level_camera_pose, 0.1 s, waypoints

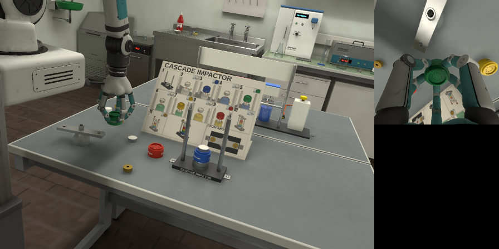R -198 423 1010, -1 100 0, 59 0 81, 48, tips 0 -32 146, 31 -10 145, 19 27 145, -19 26 145, -30 -10 145. Base. Camera 522, 5 38 92, 99 -14 0
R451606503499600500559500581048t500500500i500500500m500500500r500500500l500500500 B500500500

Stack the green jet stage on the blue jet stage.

R466604485500600500556500583033t500515493i478508489m487480490r513482490l521506490
